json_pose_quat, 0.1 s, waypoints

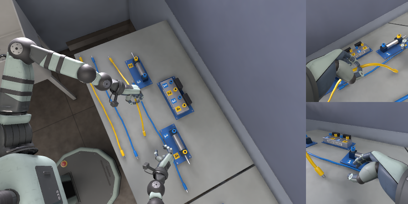R 553 -42 54, -1 70 -72, 100 2 1, 29, tips 13 18 104, 20 60 105, 5 60 105, -8 34 56. L 534 186 155, 2 -44 -90, -100 -5 0, 0, tips 14 -30 92, 16 -44 92, 6 -39 52, -8 -37 47. Base. Camera 447 -77 1009, 17 26 -95, 91 -42 5
{"right": {"position": [0.553, -0.042, 0.054], "rotation": [0.265, -0.647, -0.663, -0.267], "gripper": 0.029, "thumb": [0.013, 0.018, 0.104], "index": [0.020, 0.060, 0.105], "middle": [0.005, 0.060, 0.105], "ring": [-0.008, 0.034, 0.056]}, "left": {"position": [0.534, 0.186, 0.155], "rotation": [0.155, 0.705, -0.673, 0.162], "gripper": 0.000, "thumb": [0.014, -0.030, 0.092], "index": [0.016, -0.044, 0.092], "middle": [0.006, -0.039, 0.052], "ring": [-0.008, -0.037, 0.047]}, "base": [0.000, 0.000, 0.000]}

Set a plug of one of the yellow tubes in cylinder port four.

{"right": {"position": [0.554, -0.043, 0.054], "rotation": [0.264, -0.646, -0.666, -0.263], "gripper": 0.030, "middle": [0.006, 0.060, 0.105], "ring": [-0.008, 0.034, 0.055]}, "left": {"position": [0.534, 0.186, 0.135], "rotation": [0.155, 0.704, -0.672, 0.169], "thumb": [0.016, -0.048, 0.081], "index": [0.019, -0.030, 0.082]}, "base": [0.000, -0.001, 0.000]}
